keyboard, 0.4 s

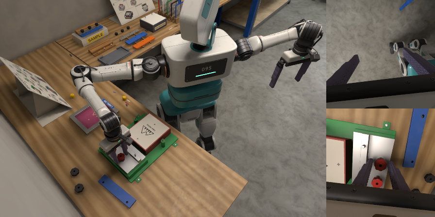R -216 939 534, 0 100 0, -67 0 -74, 46. L 556 737 806, 0 100 0, -96 0 -29, 128. Base. Camera 1026, -2 75 66, 100 2 0

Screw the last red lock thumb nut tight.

R> r1 q21
